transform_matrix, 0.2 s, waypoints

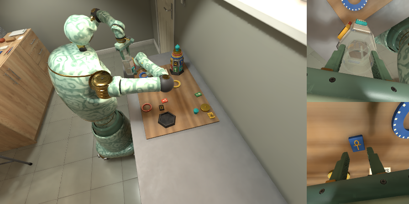R 459 -125 59, 30 -6 -95, 18 98 -1, 38. L 382 95 193, 0 1 -100, -95 -32 0, 52. Base. Camera 45 -826 787, 30 55 -78, 80 -59 -11
right matrix: -0.936 0.183 0.301 0.459 0.172 0.983 -0.064 -0.125 -0.308 -0.008 -0.951 0.059; gripper: 0.038
left matrix: 0.321 -0.947 -0.003 0.382 -0.947 -0.321 0.010 0.095 -0.011 0.000 -1.000 0.193; gripper: 0.052
base: 0.000 0.000 0.000

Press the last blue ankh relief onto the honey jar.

right matrix: -0.936 0.184 0.301 0.459 0.172 0.983 -0.064 -0.126 -0.308 -0.008 -0.951 0.058
left matrix: 0.320 -0.948 -0.001 0.382 -0.947 -0.320 0.017 0.094 -0.017 -0.004 -1.000 0.195; gripper: 0.042
